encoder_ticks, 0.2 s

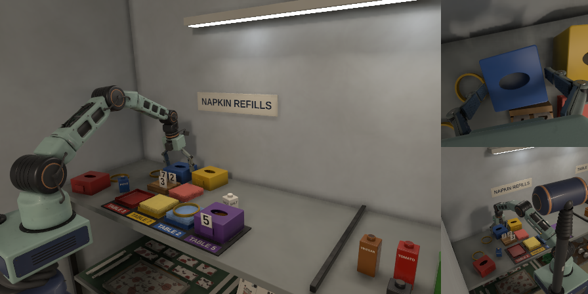R joints -16 56 -9 60 7 52 2, 722 131 50, 21 2 -98, 9 -100 0, 138. Torso joints 336. Base. Camera -323 -917 562, 77 58 -27, 60 -80 -3
1871,2684,1949,2732,2132,2644,2072,138,336,0,0,2048

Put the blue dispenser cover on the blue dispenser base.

1871,2684,1949,2733,2132,2644,2072,120,336,0,0,2048
